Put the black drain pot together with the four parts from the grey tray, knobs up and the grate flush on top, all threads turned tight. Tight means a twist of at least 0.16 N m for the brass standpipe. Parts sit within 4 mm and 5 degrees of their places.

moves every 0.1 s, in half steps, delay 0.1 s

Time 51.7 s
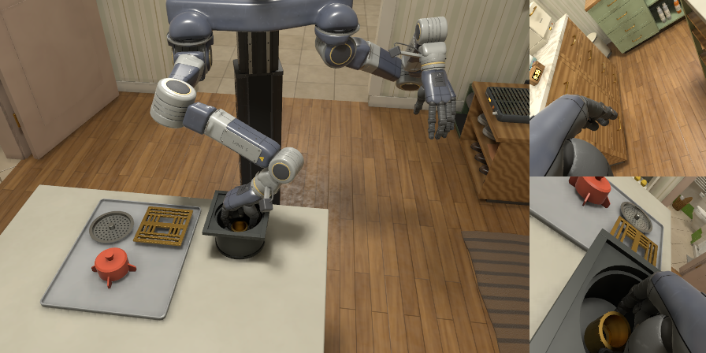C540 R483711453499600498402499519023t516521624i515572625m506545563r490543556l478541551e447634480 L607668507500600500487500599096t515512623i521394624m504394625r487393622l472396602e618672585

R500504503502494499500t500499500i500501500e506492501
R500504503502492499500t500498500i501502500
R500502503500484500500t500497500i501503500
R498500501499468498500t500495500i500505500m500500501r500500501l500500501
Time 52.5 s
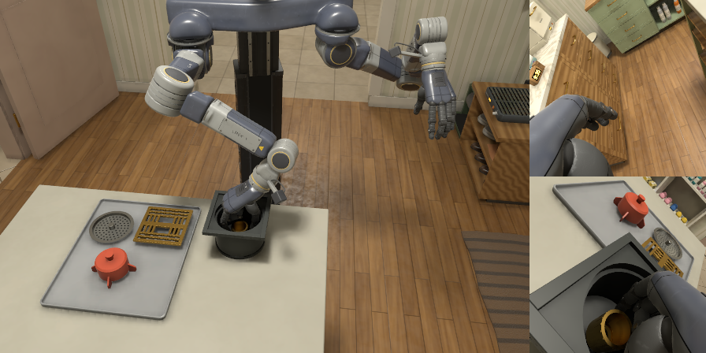C540 R483712453500600499403500475031t516515624i515579626m506543568r490542558l478541553e444626481 L607668507500600500487500599096t515512623i521394624m504394625r487393622l472396602e618672585

R498500501499396498500r500500504l501498503
R497500502500396500500i500499500r500500502l501498503
R497500502500396500500r500500502l501499504e410490527
R498498501499396498500m500500501r500500502l500500502
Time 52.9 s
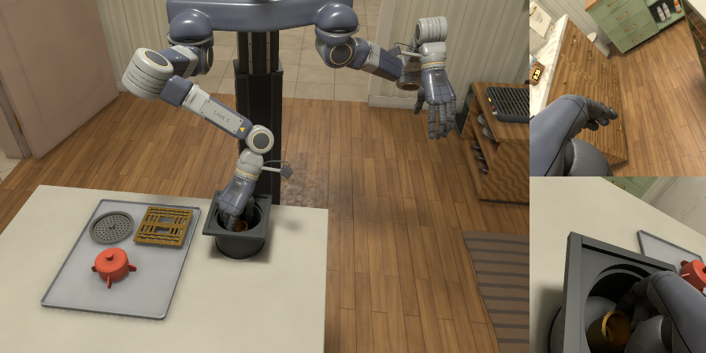C540 R483712453501600500449500414032t515515624i515579626m506543573r490541564l479538557e431618485 L607668507500600500487500599096t515512623i521394624m504394625r487393622l472396602e618672585

R498498501499400498500r500500502e404504539
R498498501499412498500r500499501e415512538
R498498501500422497500e424526536
R497500500502430499500l500501500e436530532
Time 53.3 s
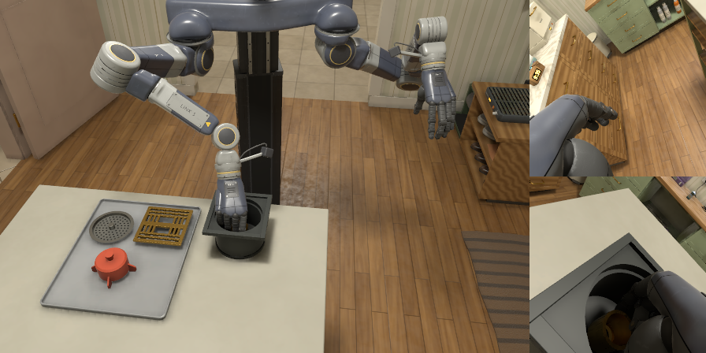C540 R483712453501600500521500402031t515515624i515578626m506543574r490541566l479538559e411618493 L607668507500600500487500599096t515512623i521394624m504394625r487393622l472396602e618672585

R498500497499442498500e462520522
R499498498499452498500e478510514
R498498501500454500500e483510511
R498498501500454500500
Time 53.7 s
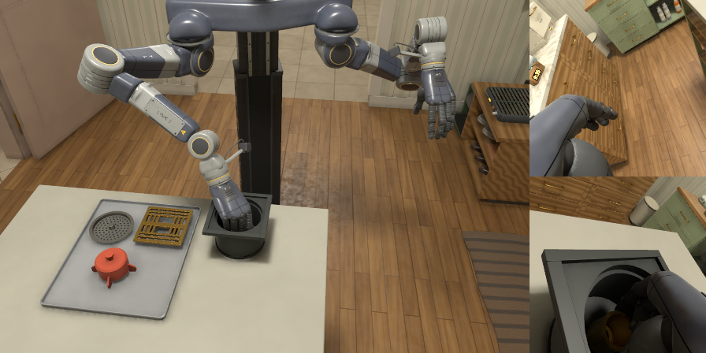C540 R483712453501600501562500421031t515515624i515578626m506543574r490540566l478539559e402622498 L607668507500600500487500599096t515512623i521394624m504394625r487393622l472396602e618672585

R498500501499454498500e488522504
R498500501499454498500
R498498501500454500500
R498498501500452500500
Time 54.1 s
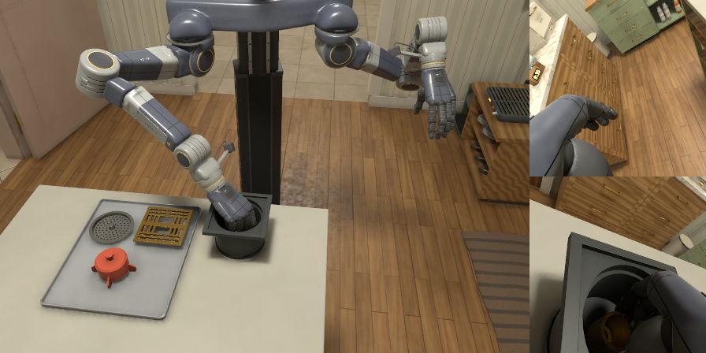C540 R483712453501600501585500447031t515515624i515578626m506543574r490540566l478539559e398628500 L607668507500600500487500599096t515512623i521394624m504394625r487393622l472396602e618672585

R500500503500444500500e498570497
R500500503498428501500
R501500502498414501500e538556471
R500500503500402500500e561536455
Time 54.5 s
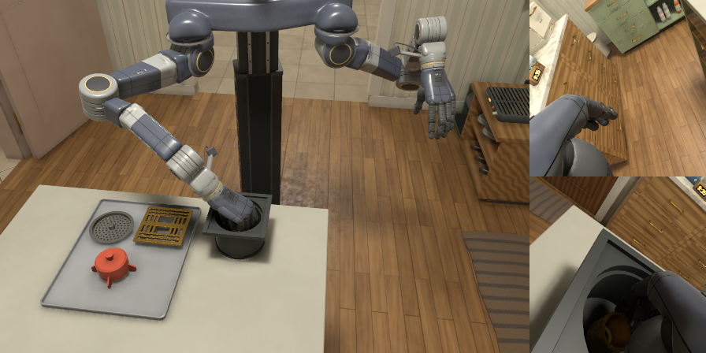C540 R483712453500600502599500487031t515515624i515578626m506543574r490540566l478539559e397644499 L607668507500600500487500599096t515512623i521394624m504394625r487393622l472396602e618672585

R498500501500396500500
R498500501500394500500e594506445
R500500503500394500500
R500498503498394501500e606488458
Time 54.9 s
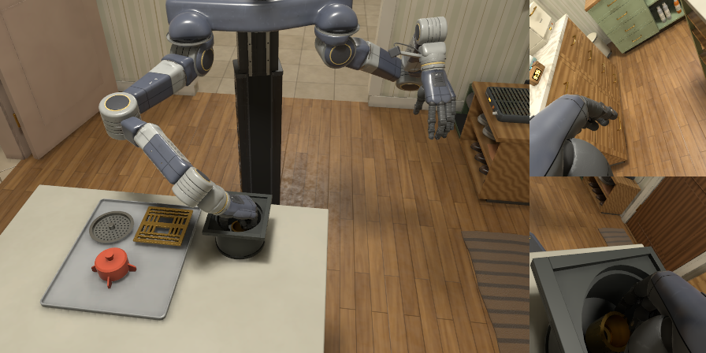C540 R483712453499600502581500559031t515515624i515578626m506543574r490540566l478539559e413650489 L607668507500600500487500599096t515512623i521394624m504394625r487393622l472396602e618672585

R498498504498398501500
R497498502498416501500
R496500501498440501500e557490486
R496498501498468501500
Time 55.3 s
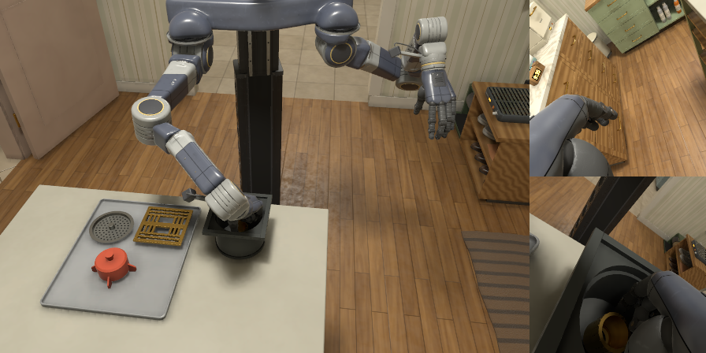C540 R483712453499600501522499598031t515515624i515578626m506543574r490540566l478539559e433648482 L607668507500600500487500599096t515512623i521394624m504394625r487393622l472396602e617672585

hold
hold
hold
hold
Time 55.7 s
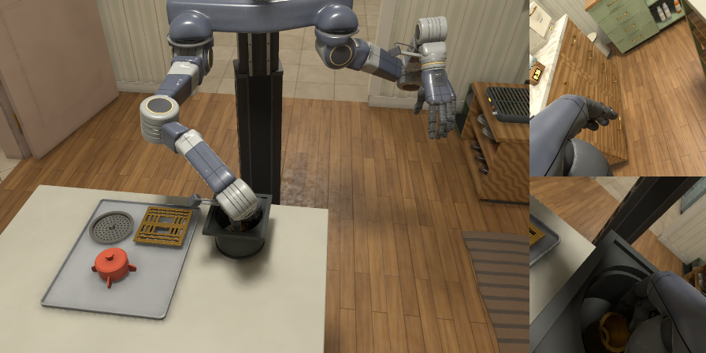C540 R483711453499600500508500600031t515515624i515578626m506543574r490540566l478539559e436647481 L607668507500600500487500599096t515512623i521394624m504394625r487393622l472396602e618672585

R498500501
Rt500505500i500494500
hold
Rt500505500i500494500
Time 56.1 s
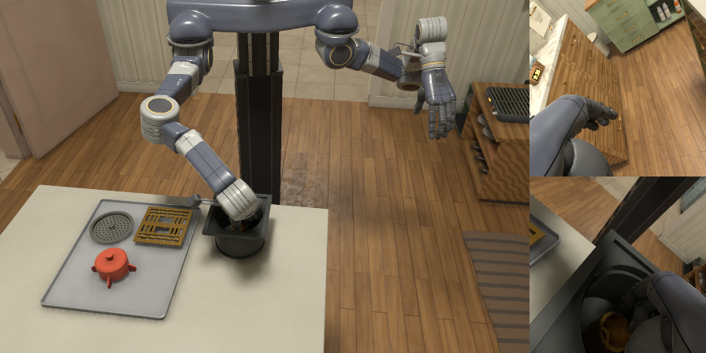C540 R483712453499600500508500600028t515517624i515576626m506543574r490540566l478539559e437647481 L607668507500600500487500599096t515512623i521394624m504394625r487393622l472396602e618672585

Rt500504500i500494500
Rt500499500i500498500
Rt501507499i501492498m500500499
Rt501515497i501485496m500500497r500500497l501500497
Rt502521495i502480494
Rm500500497r500500497
Rt502520496i503480495m500500497r500500497l501500498e503512500
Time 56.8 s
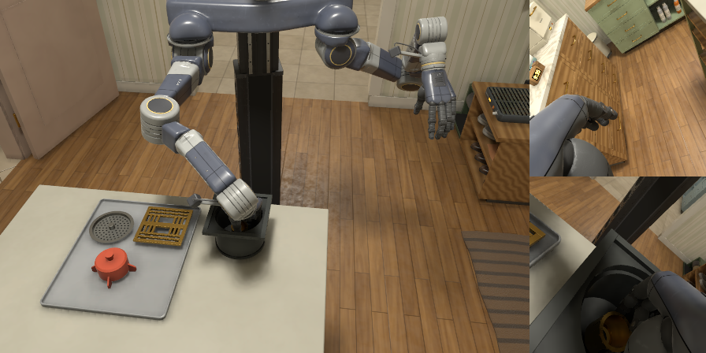C540 R483712453499600500508500600022t515520624i515571625m506543572r490540563l479539557e436647481 L607668507500600500487500599096t515512623i521394624m504394625r487393622l472396602e618672585

Rm500500497l501501498e503520500
R497500502500504500500m500500497r500500497l500500498
R497500502500524500500m500500497r500500497l500500498
R497500502500548500500
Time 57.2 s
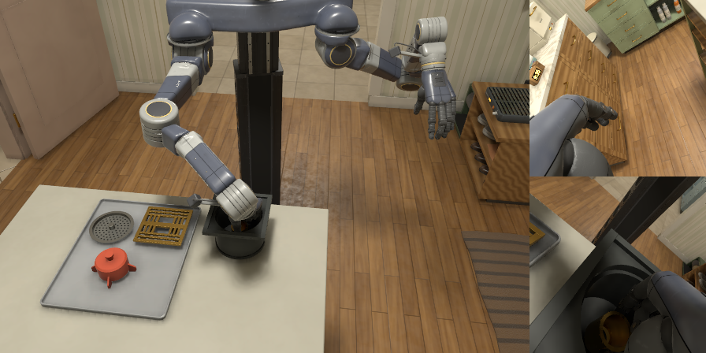C540 R483712453499600500509500600022t515520624i516571625m506543568r490540561l479540555e436649481 L607668507500600500487500599096t515512623i521394624m504394625r487393622l472396602e618672585

R497500502500576500500m500500497r500501498l500501498
R497500502500596500500
R497500502500604500500e400526545
R497500502500606500500m500501498r500501499l500501499
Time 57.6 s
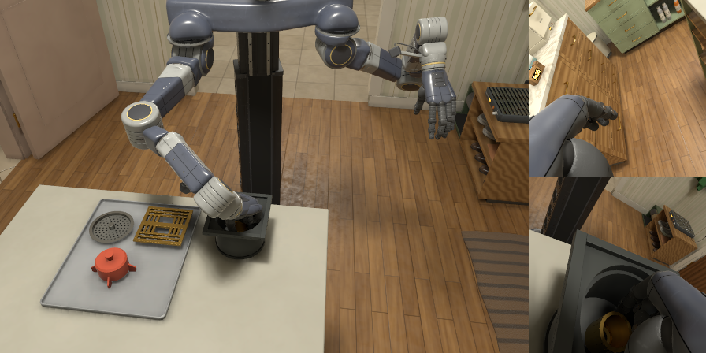C540 R483712453498600501558500582022t514520624i516571625m506543565r490541558l479540552e422654485 L607668507500600500487500599096t515512623i521394624m504394625r487393622l472396602e618672585

R497500502500606500500e407512557
R497498502499606498500
R497500502499600498500t505520495m500501499r499501499e429490552
R498500504499594498500
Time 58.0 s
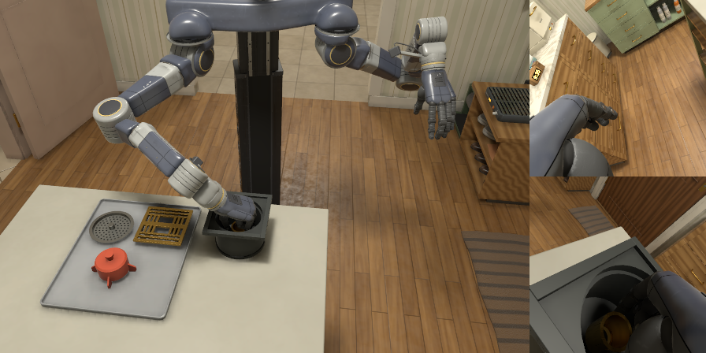C540 R483712452499600501599501516022t513521624i516571625m506544563r490541557l478541552e402656497 L607668507500600500487500599096t515512623i521394624m504394625r487393622l472396602e618672585

R498500504500584500500
R498500504500570500500e479448512
R498500504500564500500e492432499
R499500506500562500500
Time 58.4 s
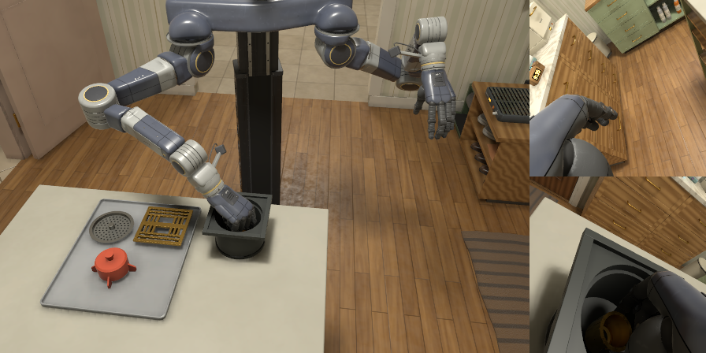C540 R483712452500600501589500455023t514521624i516571626m506545562r490542556l478542551e394649503 L607668507500600500487500599096t515512623i521394624m504394625r487393622l472396602e618672585

R501500507500562500500
R501500507501562502500
R501500507501564502500
R499500506501578502500
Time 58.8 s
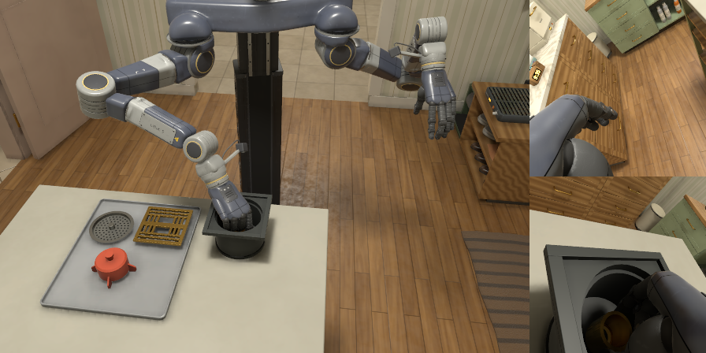C540 R483712452501600501559500419022t514521624i516572626m506545562r490542556l478542551e395642501 L607668507500600500487500599096t515512623i521394624m504394625r487393622l472396602e618672585

R501500504498594501500e558536455
R501500504498602501500
R501500504500604503500e593530443
R502500503501606502500
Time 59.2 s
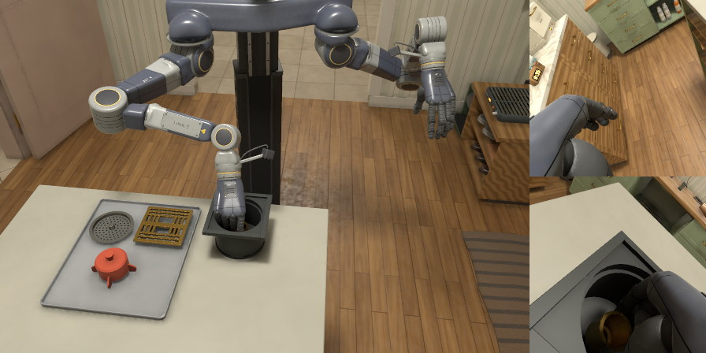C540 R482712452503600500496500400022t514521624i516572626m506545562r490542556l478542551e405650494 L607668507500600500487500599096t515512623i521394624m504394625r487393622l472396602e618672585

R502500503501606502500e605528456
R501500504502606503500t505519496i502479494r500501499l500500499e605492459
R501502504502606503500e600454463
R502500503501606502500e592440472
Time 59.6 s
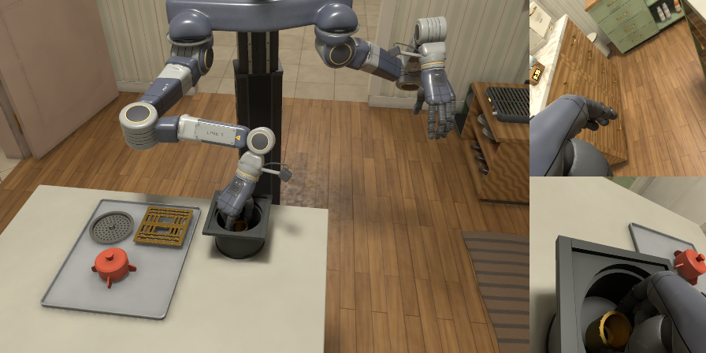C540 R482712453502600499426501433023t515521624i516572626m506545562r490542556l478542551e425653484 L607668507500600500487500599096t515512623i521394624m504394625r487393622l472396602e618672585

R502500503501604502500e582444482
R501500502501588502500e561458491
R501500502500564500500e544472494
R501498502500536500500
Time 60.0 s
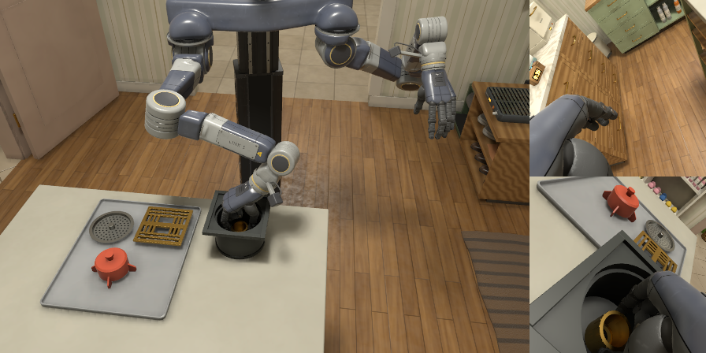C540 R483712453500600498400500500023t516521624i515571625m506545562r490543556l478542551e441642480 L607668507500600500487500599096t515512623i521394624m504394625r487393622l472396602e618672585

hold
hold
hold
Rt501519496e507490499 Le503500498
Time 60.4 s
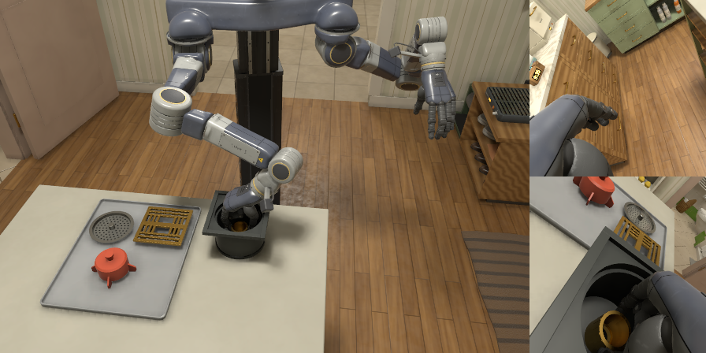C540 R483712453499600498401500516023t517521624i515572625m506545562r490543556l478542551e444640480 L607668507500600500487500599096t515512623i521394624m504394625r487393622l472396602e617672585

Re508476501
Re511470501
Rt501513497i502486497e516474501
R500500500502496499500t500503500i500497500
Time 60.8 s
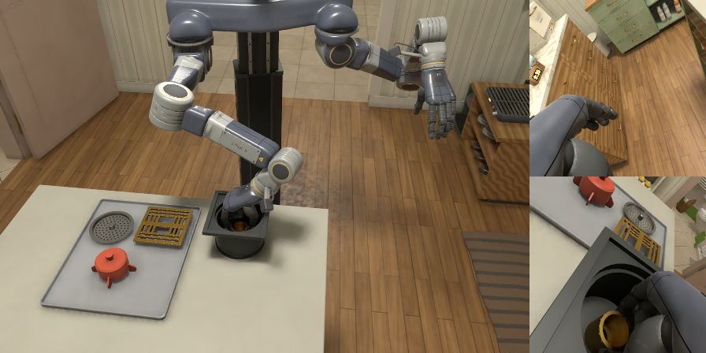C540 R483712453499600498401500516023t516521624i515572625m506545562r490543556l478542551e445636480 L607668507500600500487500599096t515512623i521394624m504394625r487393622l472396602e618672585

R500500500502492499500t500499500i500501500
R498500501500490500500t500497500i500502500
R498500501500484500500t500496500i500502500
R498500501500468500500t500495500i501504500m500500501r500500501l500500501
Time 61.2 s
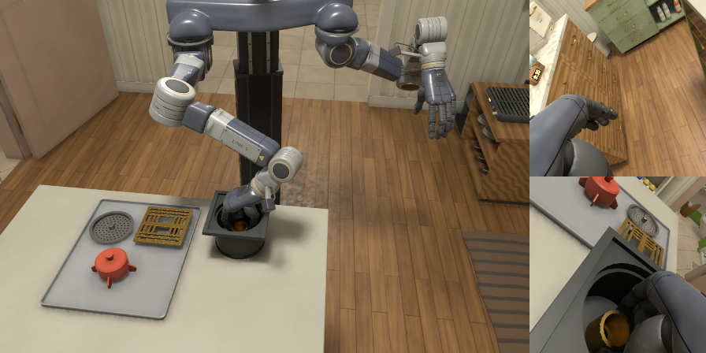C540 R483712453500600499401500512025t516520624i514575626m506545562r490543556l478542551e446634480 L607668507500600500487500599096t515512623i521394624m504394625r487393622l472396602e618672585

R497498502500448500500i501504500m500499505r500498504l500499503e485474504
R497498502499422498500t499498500m500498507r500499504l501497504
R496498501499404498500i500501500m500498508r500498507l501499504
R497498502500398500500m500500506r500499505
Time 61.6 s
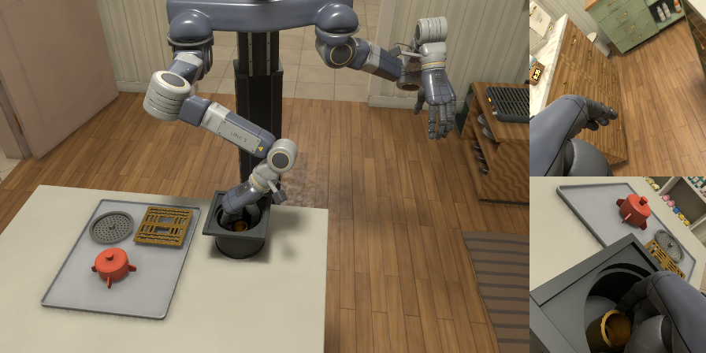C540 R483712453501600499404500473031t516515624i515579626m506544567r490541559l478540553e442630481 L607668507500600500487500599096t515512623i521394624m504394625r487393622l472396602e618672585

R497498502500398500500m500500505r500500504l500500502
R498500501499398498500r500500502l500500502e430468524
R498500501499396498500r500500502
R498498501500396500500l501500502e423472537
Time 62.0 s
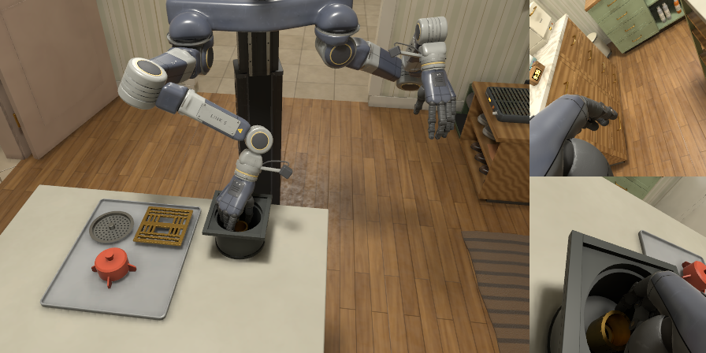C540 R483712453501600500451500413032t515515624i515579626m506543574r490541564l478540557e428623485 L607668507500600500487500599096t515512623i521394624m504394625r487393622l472396602e618672585

R497498502499400498500e426472542
R497498502499412498500r500500501e425496541
R498498501502420499500l500500501e427524537
R499500498500430497500e441530531
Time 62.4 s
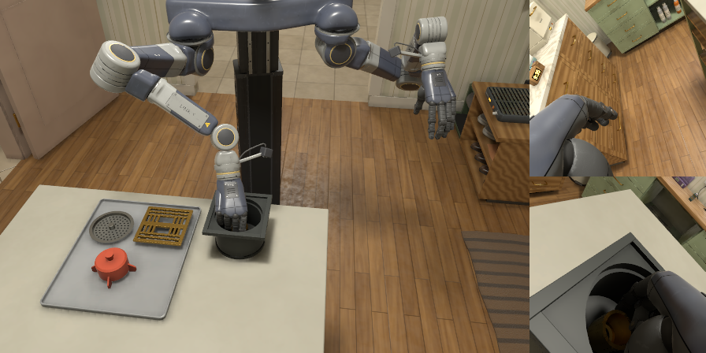C540 R483712453501600500522500403032t515515624i515579626m506543574r490540566l479540558e411618493 L607668507500600500487500599096t515512623i521394624m504394625r487393622l472396602e618672585

R498498497499444498500e463518521
R497498500499452498500e474516515
R500498503499454498500e485510509
R498500501500456500500
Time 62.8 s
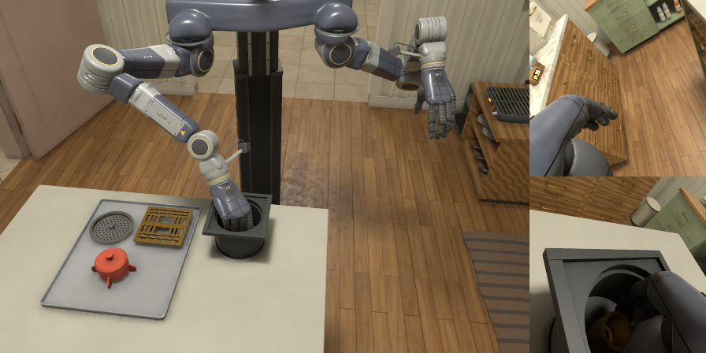C540 R483712453501600501563501422032t515515624i515579626m506543574r490540566l478540559e401623498 L607668507500600500487500599096t515512623i521394624m504394625r487393622l472396602e618672585

R499500498498454501500
R499498498500452500500
R498498501500450500500
R498500504499450498500
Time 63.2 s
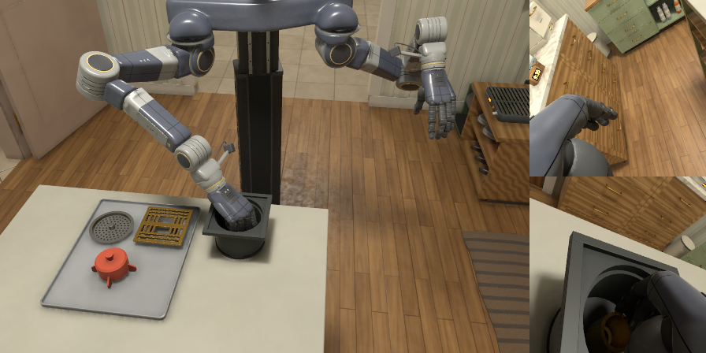C540 R483712452500600502585501448032t515515624i515579626m506543574r490540566l478540559e398630500 L607668507500600500487500599096t515512623i521394624m504394625r487393622l472396602e618672585

R498500504499440498500
R500500503500422500500e526560478
R501500502500410500500
R501498502498402501500e566532454
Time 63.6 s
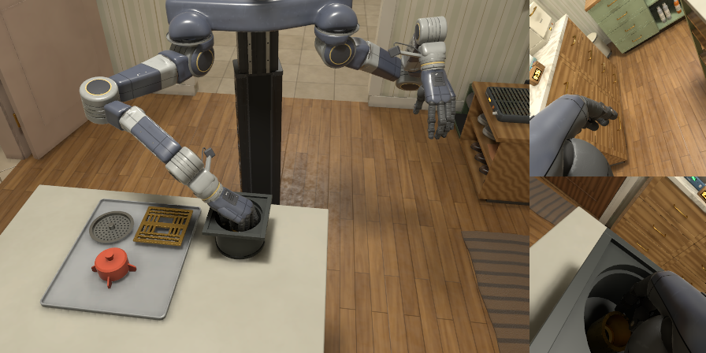C540 R482712453500600502600500492031t515515624i515579626m506543574r490540566l478540559e398645498 L607668507500600500487500599096t515512623i521394624m504394625r487393622l472396602e618672585

R500498503498396501500
R498500504500394500500e597500445
R498502504500396500500
R498498501498396501500e605488459
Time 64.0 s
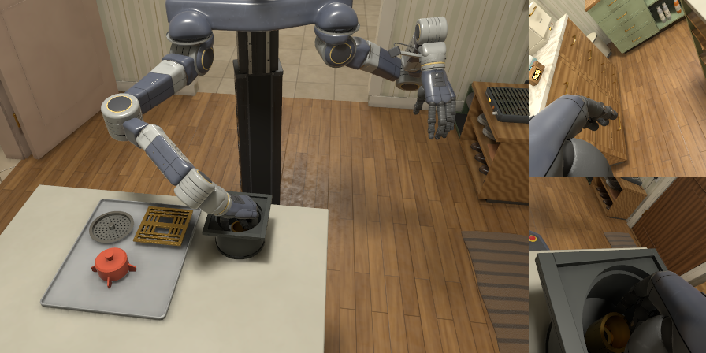C540 R483712453499600502578499563031t515515624i515579626m506543574r490540566l478540559e414650488 L607668507500600500487500599096t515512623i521394624m504394625r487393622l472396602e618672585

R498500501498404501500
R498498501498424501500
R497500502500448503500l501499501e553488489
R496500501500474503500
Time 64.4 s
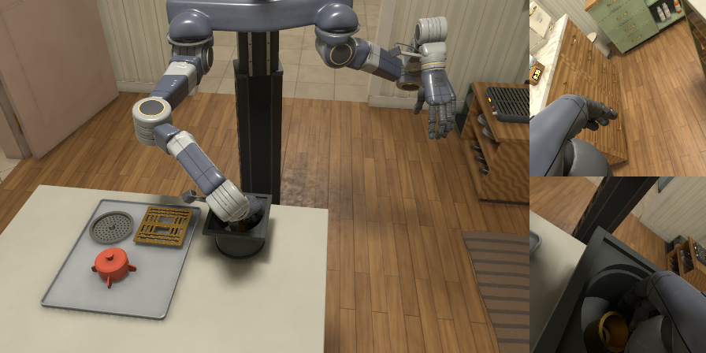C540 R483712453500600501521499598031t515515624i515579626m506543574r490540566l479539559e433649481 L607668507500600500487500599096t515512623i521394624m504394625r487393622l472396602e618672585

R496500501
hold
hold
R497500502498500501500
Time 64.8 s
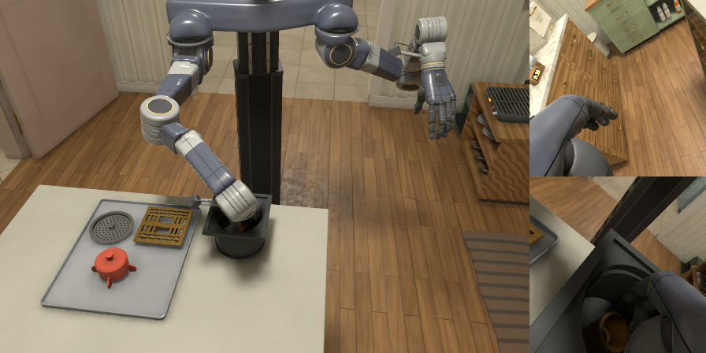C540 R483712453499600501509499600031t515515624i515579626m506543574r490540566l479539560e437647481 L607668507500600500487500599096t515512623i521394624m504394625r487393622l472396602e618672585

Rt500503500i500497500
Rt500505500i500495500
Ri500494500
Rt500504500i500494500
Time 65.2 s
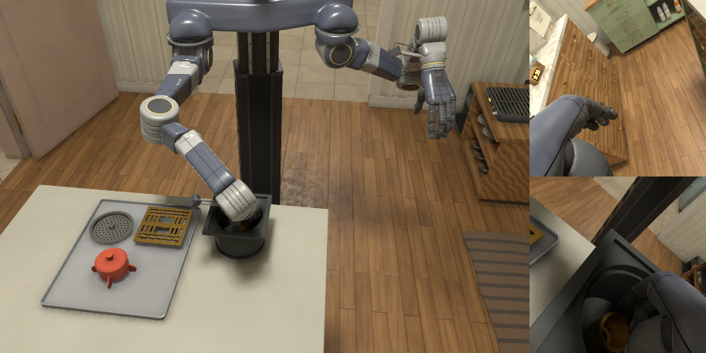C540 R483712453499600501509500600027t515518624i515576626m506543574r490540566l479539560e436647481 L607668507500600500487500599096t515512623i521394624m504394625r487393622l472396602e618672585

Rt500499500i500494500
Ri500497500
Rt500507499i501493498m500500499r500500499l500501499
Rt501515497i502485496m500500497r500500497l500500498
Rt501521495i502479494l500500497
Rt501518496i502482495m500500497r500500497l501500497
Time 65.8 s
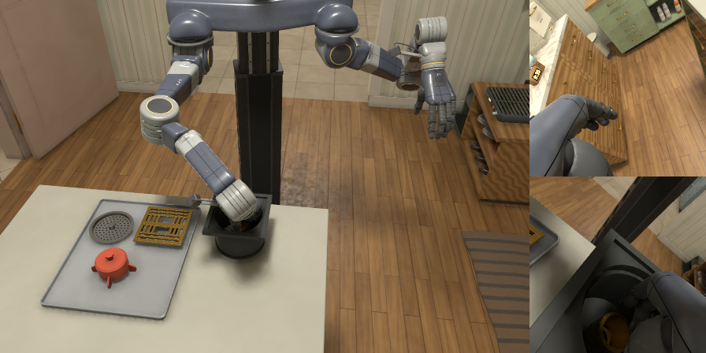C540 R483712453499600501509500600023t515519624i516571625m506543573r490540565l479539559e436647481 L607668507500600500487500599096t515512623i521394624m504394625r487393622l472396602e618672585

Rt500511498i501488497m500500497r500500497e501516502
Rt500507499i501491498m500500497r500500497l501501497e501524502
R498498501500510500500m500500497r500500497
R498498501500530500500t500508499m500500497r500500497l500500498
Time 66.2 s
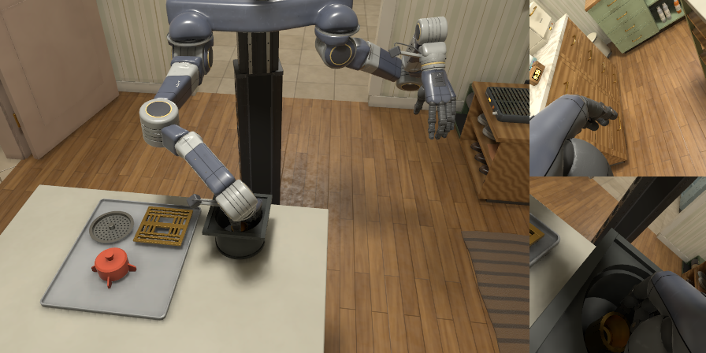C540 R483712453498600501509500600023t515519624i515571625m506543569r490540562l479539555e436650481 L607668507500600500487500599096t515512623i521394624m504394625r487393622l472396602e618672585

R498500501500556500500m500500497r500501497l500500498
R498500501500582500500m500500497e426512522
R498498501499600498500r500501498l500501498
R496498501499606498500t501511498i501489498m500501498
